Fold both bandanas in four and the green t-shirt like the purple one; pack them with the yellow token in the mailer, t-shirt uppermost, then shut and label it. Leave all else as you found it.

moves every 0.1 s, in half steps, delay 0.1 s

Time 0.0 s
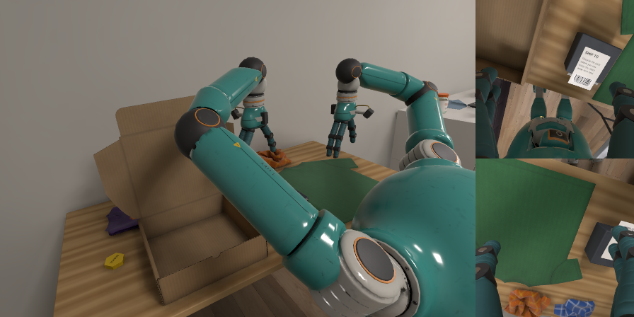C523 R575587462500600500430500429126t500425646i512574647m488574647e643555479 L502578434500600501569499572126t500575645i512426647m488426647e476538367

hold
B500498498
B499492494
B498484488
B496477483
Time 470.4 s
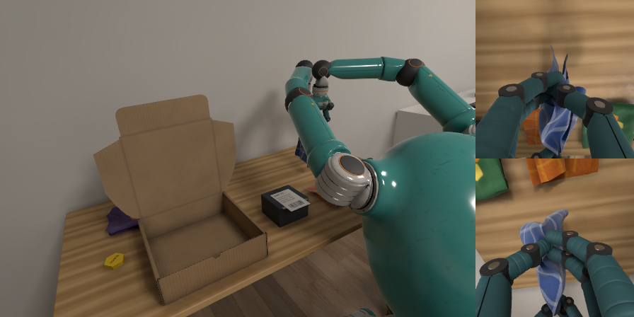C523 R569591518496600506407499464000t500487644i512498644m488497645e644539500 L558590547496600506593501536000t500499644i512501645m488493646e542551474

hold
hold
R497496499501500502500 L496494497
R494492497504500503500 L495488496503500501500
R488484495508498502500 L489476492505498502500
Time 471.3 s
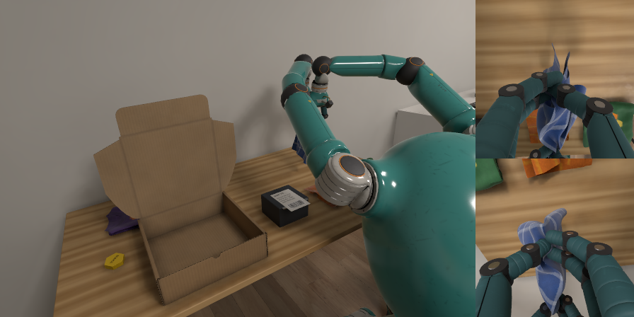C523 R565586517493599514408498462000t500487644i512498644m488497645e643538499 L555583545495599510593501537000t500499644i512501645m488493646e538547471

R477474492516496507500e492498498 L478454485506498503500
R478478494516496507500e493496495 L480454484508496502500
R481478495516498507500e495490491 L479454487508496502500
R480478493516498507500e494496494 L479454487506496503500
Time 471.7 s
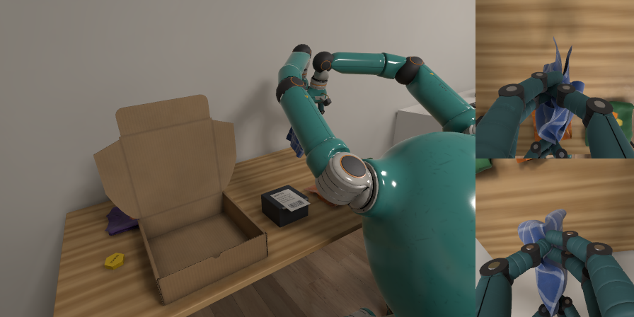C523 R560581516487596525408498460000t500487644i512498644m488497645e642537498 L551573542492599515592501539000t500499644i512501645m488493646e533541466

R480478493516496507500e492502498 L478454485506496503500
R481482495516496507500e491504500 L477456483506496503500
R481482495516498507500e492500498 L477456483506496503500
R482484496515498506500e492500498 L481458486506498503500
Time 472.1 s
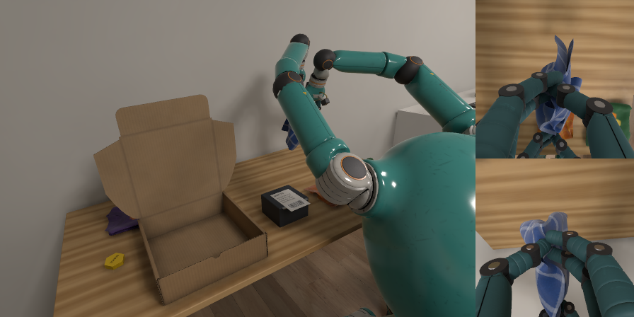C523 R556576515481592535410498457000t500487644i512498644m488497645e640537497 L546563539490597520591501542000t500499644i512501645m488493646e531536462

R485488497513498507500e493502499 L482464487505498502500
R490492499509498504500e497502499 L487474489504498503500
R495496498506498503500 L492484493
R497496499
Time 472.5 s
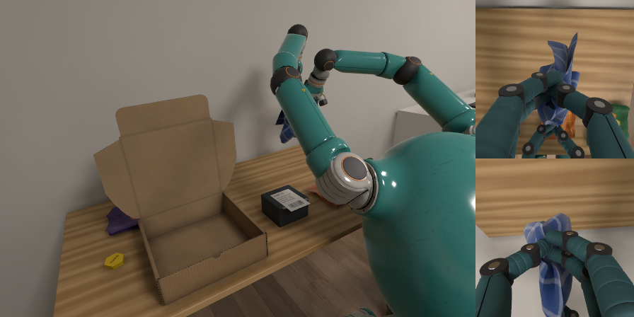C523 R553573514477587543410498456000t500487644i512498644m488497645e639537497 L542556536488596524590501544000t500499644i512501645m488493646e529533458

hold
hold
hold
hold
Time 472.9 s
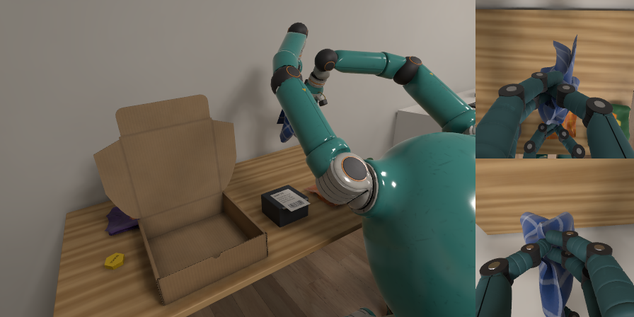C523 R552573514476586544410498456000t500487644i512498644m488497645e639537497 L541555535487596524590501544000t500499644i512502645m488493646e529532458

hold
hold
hold
hold
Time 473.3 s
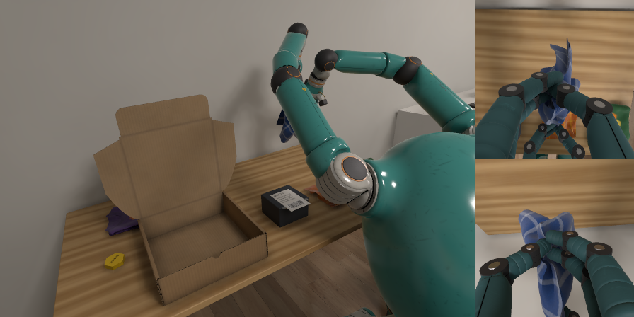C523 R552573514476586544410498455000t500487644i512498644m488497645e639537497 L541555536487596524590501544000t500499644i512502645m488493646e529532458

hold
hold
R498500501499502498500t500521489i500487493m500485491 L500498500502500499500
R499500503t500507496i500503499m500502498
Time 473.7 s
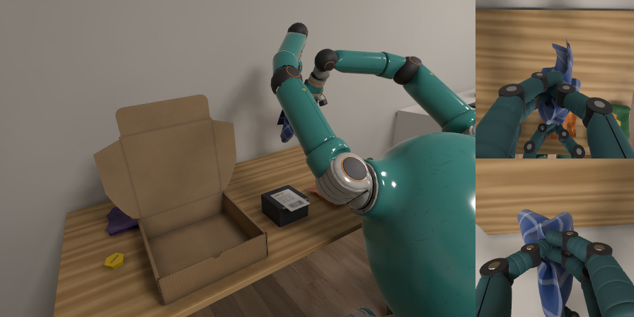C523 R552573514476586544410498456000t500487644i512498644m488497645e639537497 L541555536487596524590501544000t500499644i512502645m488493646e529532458

Rt500488501i500525503m500520502 L498496501
Rt500478502i500532503m500533502 L500492500
Rt500476503i500528502m500529502 L500490500
Rt500487501i500518500m500521500 L500490500
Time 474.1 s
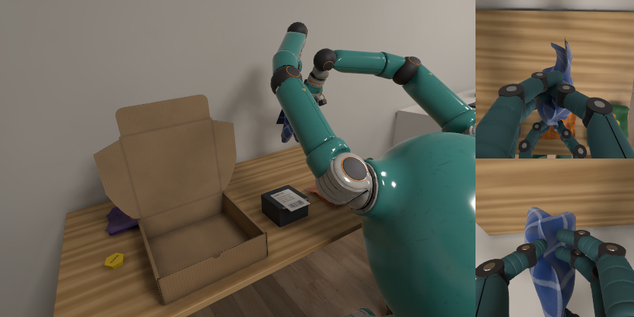C523 R552573514477587544410498456020t500478644i512517646m488513646e638537496 L541554536488596525590500544000t500499644i512502645m488493646e529532458

Ri500508500m500510500 L500492500
R501502497502500499500 L500492500
R505500493508500502500 L500490500
R507498484514500508500e516500507 L500490500
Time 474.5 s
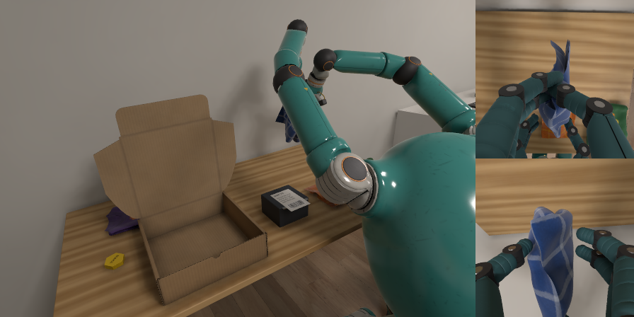C523 R552573514477587544410499456051t500465645i512533647m488533647e638537496 L541552536488596525590500544000t500499644i512502645m488493646e531532458

R512496477520500512500e520504512 L500490500
R516498471523500512500e521500509 L501492502
R518498467526498513500e520500507 L500492500
R521496463527498515500e515502506 L502490499
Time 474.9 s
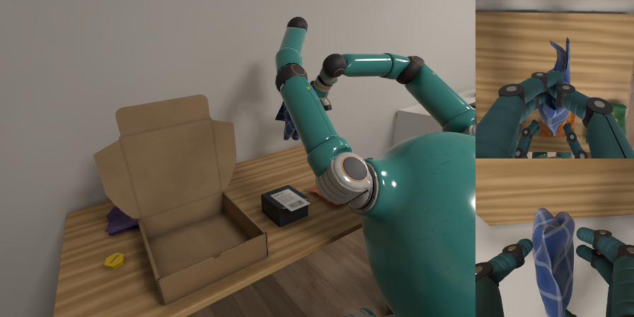C523 R555572510471578556410498456051t500465645i512533647m488534647e642537498 L541550536488596525590500544000t500499644i512502645m488493646e533531459

R520500462528500514500e509498500 L500490500
R518502462528502514500 L500490500
R516504463527500515500 L500490500
R512506468523500512500 L500490500
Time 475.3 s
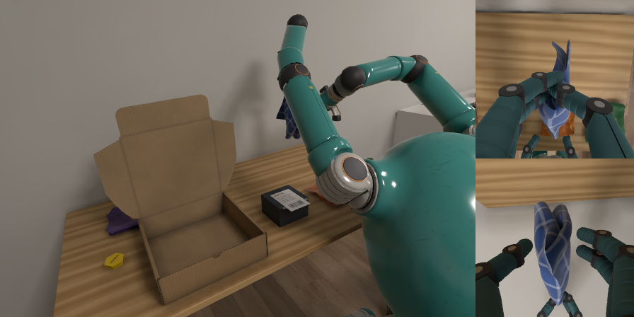C523 R558571502463561570411498455051t500465645i512533647m488534647e645536498 L541548536488596525590500544000t500499644i512502645m488493646e536531459

R508504482514500508500
hold
hold
hold
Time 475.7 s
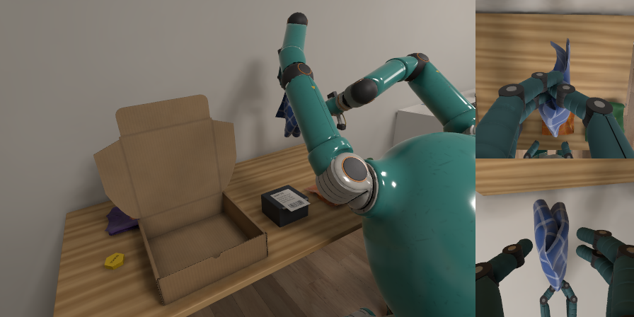C523 R560572498459550576411496454051t500465645i512533647m488534647e644535497 L541547536488596525590500544000t500499644i512502645m488493646e537531460

hold
hold
hold
hold
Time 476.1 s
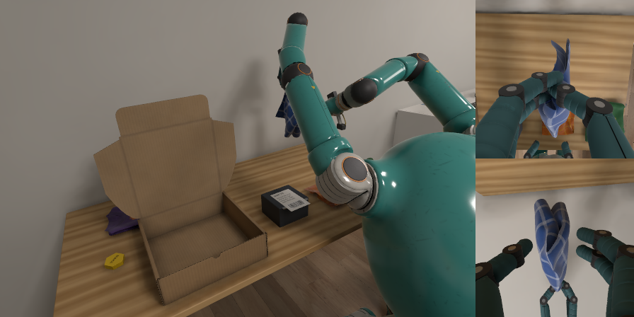C523 R560572498459550576411497455051t500465645i512533647m488534647e644535497 L541547536488596525590500544000t500499644i512502645m488493646e537531460

hold
hold
hold
hold
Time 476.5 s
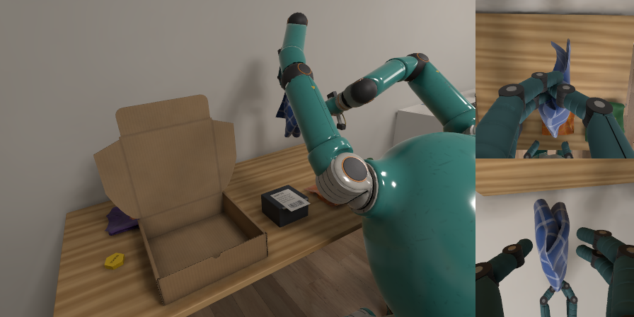C523 R560572498459550576411497455051t500465645i512533647m488534647e644535497 L541547536488596525590500544000t500499644i512502645m488493646e537531460

hold
L500500500500498500500
L500500500500496500500
L502500499502494499500
L502498499502492499500
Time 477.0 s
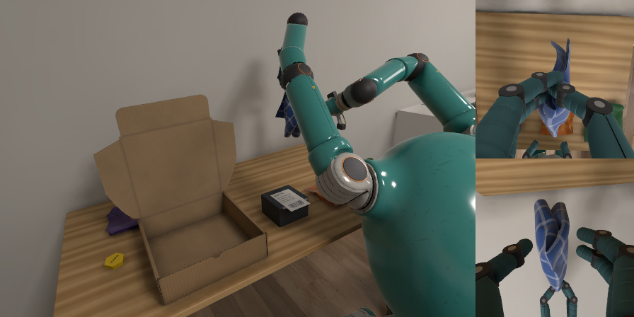C523 R560572498459550576411497455051t500465645i512533647m488534647e644535497 L541547536487596525589500546000t500499644i512502645m488493646e538531460

L499498498503488496500
L500498500503486496500
L498498501503482496500
L500498500504480495500
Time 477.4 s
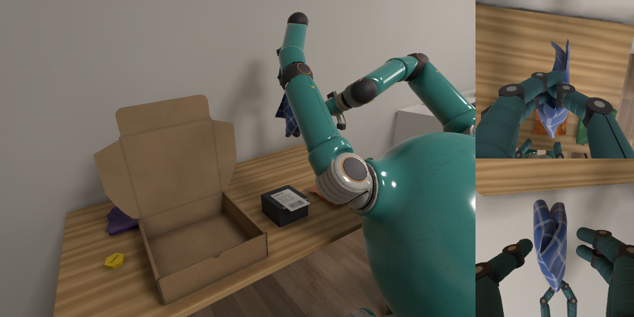C523 R560572498459550576411497455051t500465645i512533647m488534647e644535497 L541546536487596525584497553000t500499644i512502645m488493646e537531459

L499498498505476493500
L499498498505474493500
L497498499505470493500
L498498501505468493500
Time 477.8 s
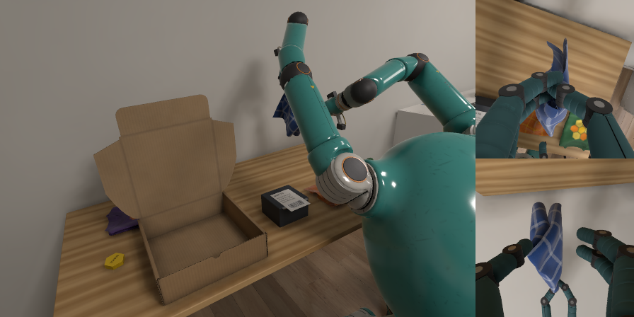C523 R560572498459550576411497455051t500465645i512533647m488534647e644535497 L541546535487596526573492568000t500498643i512502645m488493646e536530459

L499498498507466492500
L499498498507466492500
L496496497507464492500
L497498499505466493500
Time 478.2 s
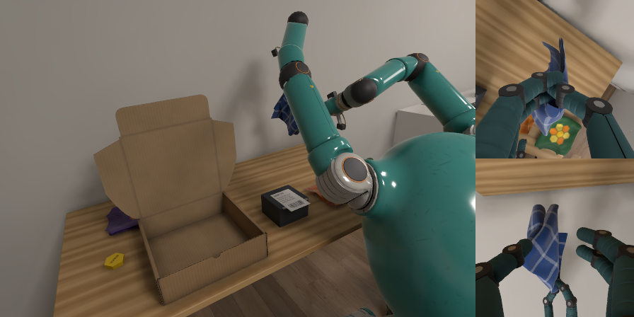C523 R560572498459550576411497455051t500465645i512533647m488534647e644535497 L541546535486595527553484584000t500498643i512502645m488494646e535530458

L499498498505466493500
L499498498507466492500
L496498497509466491500
L496498497508466489500
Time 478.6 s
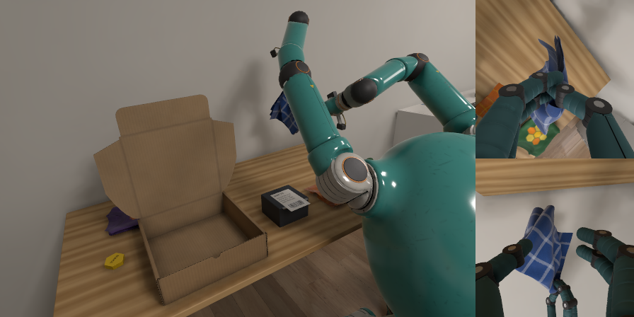C523 R560572498459550576411497455051t500465645i512533647m488534647e644535497 L540545535485595528528477593000t500498643i512502645m488494646e535529457

L496498497506466490500e498492492
L497498499507466492500
L497498499507466492500
L496498497508466489500
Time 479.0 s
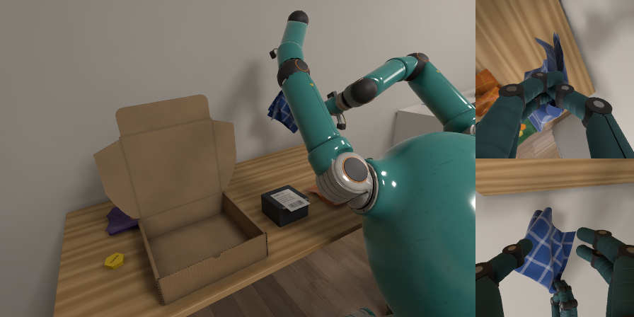C523 R560572498459550576411497455051t500465645i512533647m488534647e644534497 L540545535485595529502471596000t500497643i512502645m488494645e534528456

L496498497508466489500t500479485
L496498497507466492500
L496498497507466492500
R500500500 L496498497508466489500m500518490
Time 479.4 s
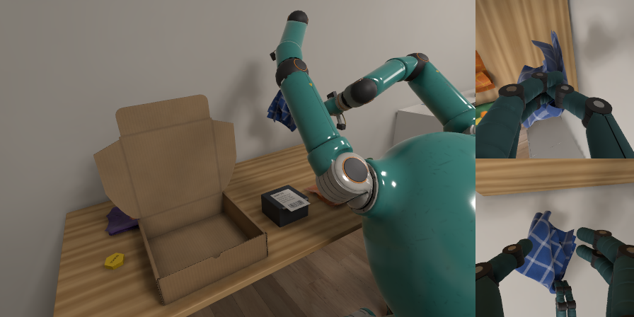C523 R560572498459550576411497455051t500465645i512533647m488534647e644534497 L539544534484594530476467591000t500497643i512502645m488495645e533527455

L496498497508466489500
L496500497506466490500
L496500497506466490500
L496498497508468489500
